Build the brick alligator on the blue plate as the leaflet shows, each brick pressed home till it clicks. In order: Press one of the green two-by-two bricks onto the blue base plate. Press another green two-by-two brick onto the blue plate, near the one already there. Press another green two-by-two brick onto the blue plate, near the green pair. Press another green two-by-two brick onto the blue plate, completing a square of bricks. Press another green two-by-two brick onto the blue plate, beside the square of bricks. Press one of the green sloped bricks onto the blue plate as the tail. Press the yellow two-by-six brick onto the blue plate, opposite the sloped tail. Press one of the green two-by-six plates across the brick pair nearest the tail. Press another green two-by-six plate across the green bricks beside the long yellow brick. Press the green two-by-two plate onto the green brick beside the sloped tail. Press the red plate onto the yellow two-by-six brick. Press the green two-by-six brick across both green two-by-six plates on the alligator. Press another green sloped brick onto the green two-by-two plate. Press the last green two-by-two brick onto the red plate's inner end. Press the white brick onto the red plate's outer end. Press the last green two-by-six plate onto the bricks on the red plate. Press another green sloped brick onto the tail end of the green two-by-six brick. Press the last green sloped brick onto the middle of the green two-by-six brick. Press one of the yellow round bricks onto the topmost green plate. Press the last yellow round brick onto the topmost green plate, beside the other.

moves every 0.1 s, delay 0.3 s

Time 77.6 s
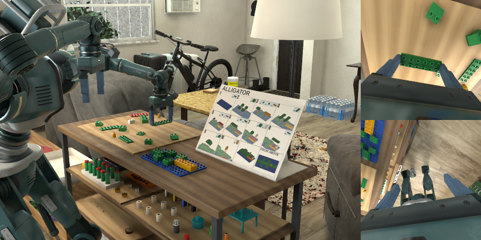C516 R431568560500600499482499402110e400526494 L476632705500600500421500439095e407561731

L504499446
L504499447
L504500447
L505500448
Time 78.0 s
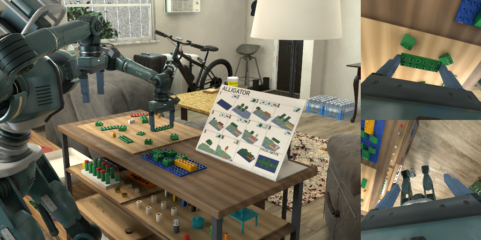C516 R431568560499600499482499402110e400526494 L478632679500600500422501438095e422558723

L505500447
L504500447e528496467
L504500447e528496462
L504504451500499500500
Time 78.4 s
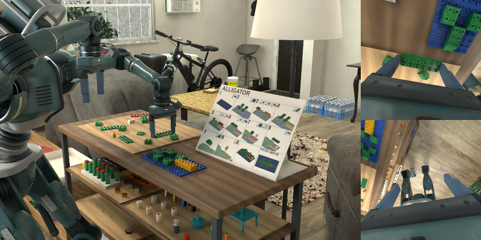C516 R431568560500600499482499402110e400526494 L479632659500600500421500438095e432557714

L503508457
L502511471
L501511485
L500507495
